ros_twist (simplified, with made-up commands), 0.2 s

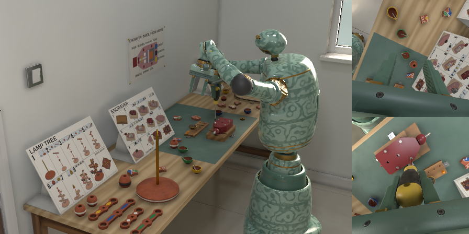R 404 -13 243, -5 3 -100, 57 82 0, 31. L 455 332 374, 20 18 -96, 98 -1 20, 48. Base. Camera 117 2371 1079, 20 -91 -38, -98 -21 1

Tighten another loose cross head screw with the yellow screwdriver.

right_twist: {linear: {x: 0.002, y: 0.003, z: -0.009}, angular: {x: 0.00, y: 0.00, z: 0.00}}
right_gripper: {position: 0.000}
left_twist: {linear: {x: 0.000, y: 0.000, z: 0.000}, angular: {x: 0.00, y: 0.00, z: 0.00}}
left_gripper: {position: 0.048}
cmd_vel: {linear: {x: 0.000, y: 0.000}, angular: {z: 0.00}}
